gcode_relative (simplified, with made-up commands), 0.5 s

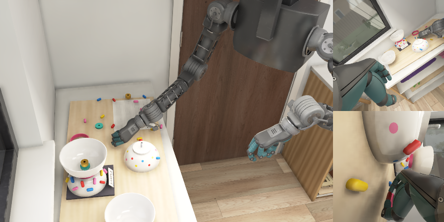R 588 -411 30, 29 -78 -56, 94 35 0, 11, tips 17 28 106, 18 64 108, 7 44 66, -10 41 59. L 518 242 313, 0 0 -100, -77 64 0, 40, tips 15 -19 125, 23 -74 125, 6 -74 125, -10 -40 66. Base. Camera 1408 492 1183, -62 -46 -63, -62 78 4

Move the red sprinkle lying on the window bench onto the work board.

T1 G91 G1 X-0.6 Y-0.3 Z-9.6 A0.0 B0.0 C-0.5 S7.4
T2 G91 G1 X0.0 Y0.0 Z0.0 A0.0 B0.0 C0.0 S39.8
